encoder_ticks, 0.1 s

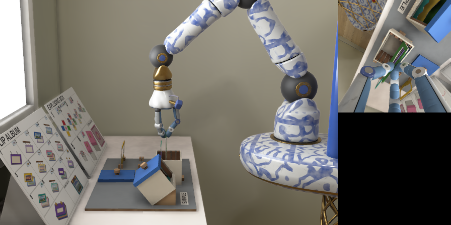R joints -18 25 4 108 -7 50 5, 462 138 169, -2 -8 -100, 93 37 -5, 0, tips 0 -9 146, 5 4 146, -6 3 146. Torso joints 524. Base. Camera -2 1423 528, 32 -92 -21, -94 -33 1
1841,2334,2091,3276,1968,2619,2101,0,0,-9,146,5,4,146,-6,3,146,524,0,0,2048

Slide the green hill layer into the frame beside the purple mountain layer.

1844,2338,2093,3277,1973,2614,2098,8,0,7,137,-12,-9,133,11,-8,134,524,0,0,2048
